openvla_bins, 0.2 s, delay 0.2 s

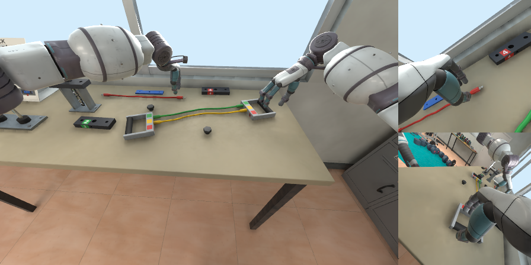R 340 -136 666, -12 72 69, -97 7 -24, 65, tips 21 15 153, 30 101 155, 5 101 154. L -122 -233 771, 1 70 71, -6 71 -70, 28, tips 22 -34 153, 30 -81 154, 6 -84 154. Base. Camera 441, 0 -71 -71

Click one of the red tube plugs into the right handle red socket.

128 128 128 128 128 128 181 128 128 128 128 128 128 128 128 128 131 138 136 128 129 129 49 127 131 129 128 127 129 127 127 129 128 128 128
